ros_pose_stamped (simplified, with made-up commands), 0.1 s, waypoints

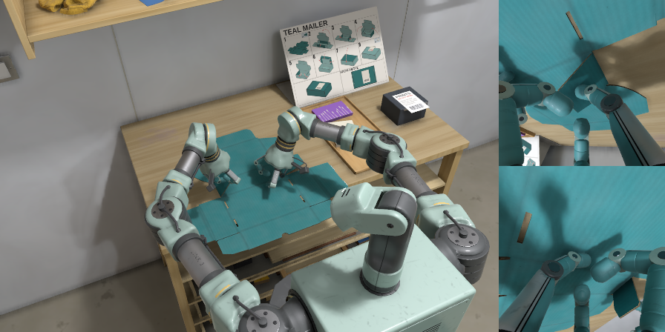R 630 -61 11, 0 35 -94, -1 94 35, 13, tips 0 5 143, 17 10 108, -16 9 108. L 675 77 54, 20 -24 -95, -1 97 -25, 10, tips 0 -1 146, 17 -10 109, -16 -10 108. Base. Camera -318 356 1061, 69 -26 -68, -39 -92 -5
right_pose: {position: {x: 0.6296, y: -0.0607, z: 0.0112}, orientation: {x: -0.003, y: 0.984, z: 0.176, w: 0.003}}
right_gripper: {position: 0.0125}
right_thumb: {thumb_x: 0.0000, thumb_y: 0.0045, thumb_z: 0.1434}
right_index: {index_x: 0.0168, index_y: 0.0099, index_z: 0.1083}
right_middle: {middle_x: -0.0163, middle_y: 0.0094, middle_z: 0.1079}
left_pose: {position: {x: 0.6754, y: 0.0772, z: 0.0536}, orientation: {x: -0.017, y: 0.987, z: -0.124, w: 0.097}}
left_gripper: {position: 0.0104}
left_thumb: {thumb_x: 0.0000, thumb_y: -0.0012, thumb_z: 0.1463}
left_index: {index_x: 0.0169, index_y: -0.0097, index_z: 0.1086}
left_middle: {middle_x: -0.0163, middle_y: -0.0097, middle_z: 0.1084}
base: {forward: 0.0000, left: 0.0000, turn_left: 0.000}

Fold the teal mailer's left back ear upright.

right_pose: {position: {x: 0.6292, y: -0.0607, z: 0.0030}, orientation: {x: -0.003, y: 0.985, z: 0.170, w: 0.003}}
right_gripper: {position: 0.0180}
right_thumb: {thumb_x: 0.0000, thumb_y: -0.0132, thumb_z: 0.1520}
right_index: {index_x: 0.0161, index_y: 0.0099, index_z: 0.1089}
right_middle: {middle_x: -0.0157, middle_y: 0.0090, middle_z: 0.1085}
left_pose: {position: {x: 0.6759, y: 0.0581, z: 0.0394}, orientation: {x: -0.018, y: 0.988, z: -0.133, w: 0.078}}
left_gripper: {position: 0.0109}
left_thumb: {thumb_x: 0.0000, thumb_y: -0.0029, thumb_z: 0.1455}
left_index: {index_x: 0.0170, index_y: -0.0097, index_z: 0.1085}
left_middle: {middle_x: -0.0163, middle_y: -0.0098, middle_z: 0.1083}
base: {forward: 0.0000, left: -0.0003, turn_left: 0.000}
